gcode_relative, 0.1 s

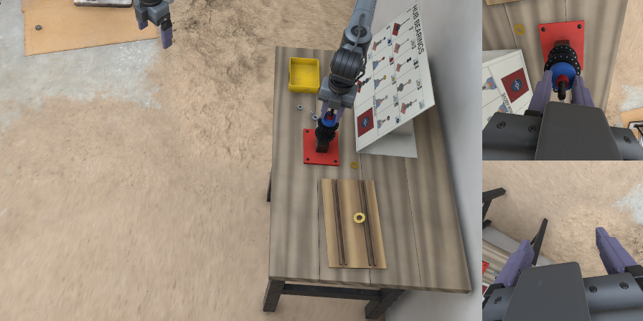R 578 -93 1096, 0 0 -100, 0 -100 0, 94. L 361 405 991, 0 0 -100, 44 -90 0, 32. Base. Camera 1227 813 2153, -41 -35 -84, -70 72 5

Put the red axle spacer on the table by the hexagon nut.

T2 G91 G1 X0.0 Y0.0 Z0.0 A0.0 B0.0 C0.0 S0.0
